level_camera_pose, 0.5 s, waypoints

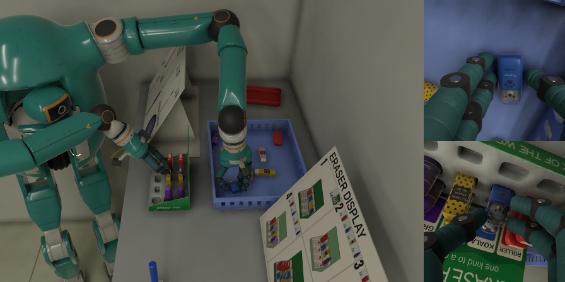R -125 804 816, 63 78 -1, -32 27 91, 19, tips 0 -15 145, 12 24 147, -12 19 145. L 91 835 792, 14 99 2, -96 14 -24, 28, tips 0 38 144, 12 -9 156, -12 -5 155. Base. Camera 862, 1 65 76, 100 -2 0
R469701454563578499468527591019t500500500i500500500m500500500 L523709448514599502404514476028t500500500i500500500m500500500 B500500500

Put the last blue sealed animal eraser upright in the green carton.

R469701454563578499468527591005t500506498m500492498 L523709448514599502404514476006t500485499m500494501
